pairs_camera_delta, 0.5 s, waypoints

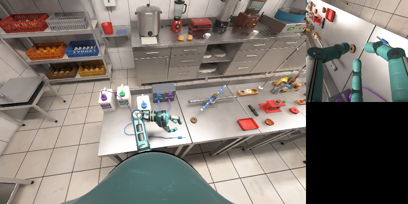R 143 135 704, 81 38 44, -59 47 66, 32, tips 0 -24 153, 21 12 153, -21 12 153. Base. Camera 829, 0 -61 -79

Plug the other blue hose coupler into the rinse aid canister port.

position x=+0 y=-2 z=+4 rotation rx=-0.3 ry=+0.0 rz=+0.0 grip=-1 index index_x=+0 index_y=+0 index_z=+0 middle middle_x=+0 middle_y=+0 middle_z=+0 | base forward=-13 left=+0 turn_left=+0.0
